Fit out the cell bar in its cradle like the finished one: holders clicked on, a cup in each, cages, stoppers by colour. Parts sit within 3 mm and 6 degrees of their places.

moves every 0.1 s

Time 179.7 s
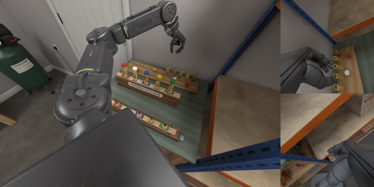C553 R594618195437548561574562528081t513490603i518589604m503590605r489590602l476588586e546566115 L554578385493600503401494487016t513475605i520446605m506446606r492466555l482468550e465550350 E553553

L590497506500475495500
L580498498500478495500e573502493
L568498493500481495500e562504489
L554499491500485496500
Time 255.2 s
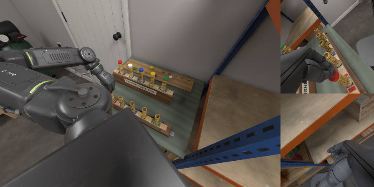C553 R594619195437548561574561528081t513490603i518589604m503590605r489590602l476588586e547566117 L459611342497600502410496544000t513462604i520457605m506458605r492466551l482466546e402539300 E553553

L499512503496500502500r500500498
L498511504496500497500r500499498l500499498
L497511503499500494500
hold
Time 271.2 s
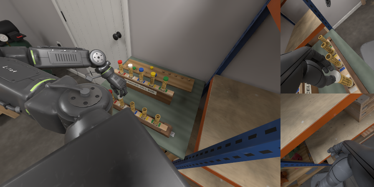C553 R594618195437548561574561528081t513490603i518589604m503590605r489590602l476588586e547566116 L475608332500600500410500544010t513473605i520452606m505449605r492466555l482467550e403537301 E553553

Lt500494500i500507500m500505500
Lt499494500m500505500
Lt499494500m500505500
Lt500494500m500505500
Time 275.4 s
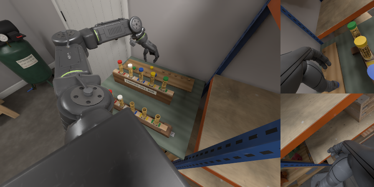C553 R594618195437548561574562528081t513490603i518589604m503590605r489590602l476588586e547566116 L518595386500600499400500510036t512485605i520436606m505436606r491466555l482467550e438548342 E553553

L531550538502491500500e543519518
L528554535502491500500
L524555530502491500500
L519555525501491500500
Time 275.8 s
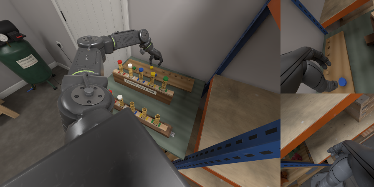C553 R594618195437548561574562528081t513490603i518589604m503590605r489590602l476588586e547566116 L528613398500600499400500499036t512485605i520436606m505436606r491466555l482467550e453556348 E553553

L512549517501492500500
L506539510502494500500
L502524504
hold
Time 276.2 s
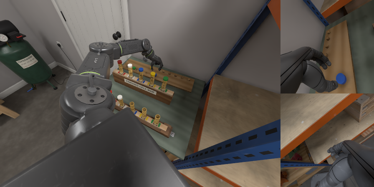C553 R594618195437548561574562528081t513490603i518589604m503590605r489590602l476588586e546566115 L531625402500600500400500493036t512485605i520436606m505436606r491466555l482467550e461562348 E553553

hold
hold
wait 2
L499499499
L498499498
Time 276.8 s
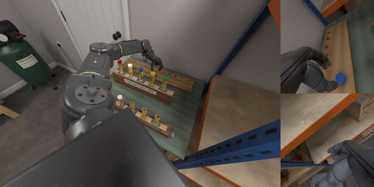C553 R594618195437548561574562528081t513490603i518589604m503590605r489590602l476588586e546566116 L531625402500600501400500493036t512485605i520436606m505436606r491466555l482467550e461562348 E553553

hold
hold
L499499499
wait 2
L500510499
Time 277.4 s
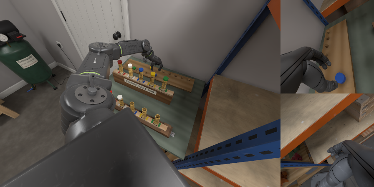C553 R594618195437548561574562528081t513490603i518589604m503590605r489590602l476588586e546566116 L530625402500600501400500493036t512485605i520436606m505436606r491466555l482467550e461562348 E553553

L500521499
L500529499
L499527500
L499520499
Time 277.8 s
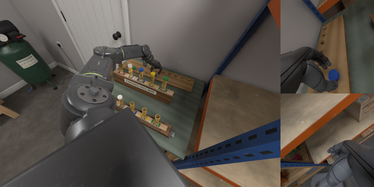C553 R594618195437548561574562528081t513490603i518589604m503590605r489590602l476588586e547566116 L531634402500600500400500493036t512485605i520436606m505436606r491466555l482467550e464566348 E553553

L499512499
L499506499
hold
hold
Lt500496500i500504500m500504500
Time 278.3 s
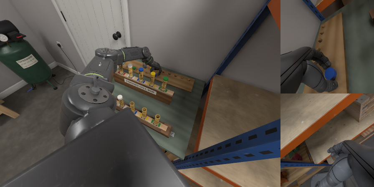C553 R594618195437548561574562528081t513490603i518589604m503590605r489590602l476588586e546566116 L531637402500600501400500493036t512485605i520436606m505436606r491466555l482467550e465568348 E553553

Lt500494500i500506500m500506500
hold
Lt500495500i500506500m500506500
Lt500495500i500506500m500506500
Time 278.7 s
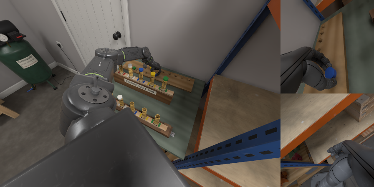C553 R594618195437548561574562528081t513490603i518589604m503590605r489590602l476588586e546566116 L531637402500600501400500493023t512479605i520443606m505443606r491466555l482467550e465568348 E553553

Lt500495500i500506500m500506500
Lt500497499i500502499m500502499
Lt501492498i499503499m500503498r500500499l500500499
Lt501488496i499504498m500504497r500500497l501500498
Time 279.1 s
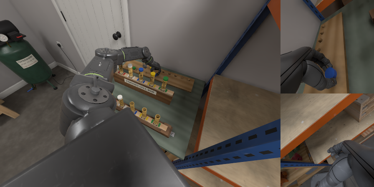C553 R594618195437548561574562528081t513490603i518589604m503590605r489590602l476588586e546566116 L530637402500600501400500493021t513479605i520444606m505444605r491466555l482467550e465568348 E553553

hold
L499498499t501489497i499506498m500505498l501500498
L499489499499501500500r500500498l501500498
L499477499499503500500r500500498
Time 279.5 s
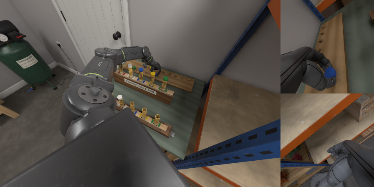C553 R594618195437548561574562528081t513490603i518589604m503590605r489590602l476588586e546566116 L530635402500600500400500493020t513478604i520444605m506444605r492466552l483467547e464568348 E553553

L498460497499506500500e492481504
L497447493500510500500r500500498l500500498e486474503
L494438488500512500500
L491435482500513500500
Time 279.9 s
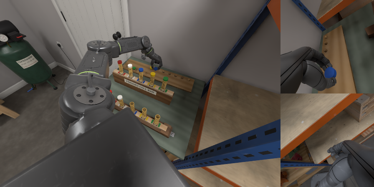C553 R594619195437548561574562528081t513490603i518589604m503590605r489590602l476588586e546566116 L529618399500600500400500504020t513478604i520444605m506444605r492466550l483467545e460560348 E553553

L488436477500514500500r500499498l500499498
L485438472500514500500
L482442466499514500500
L479447460499514500500
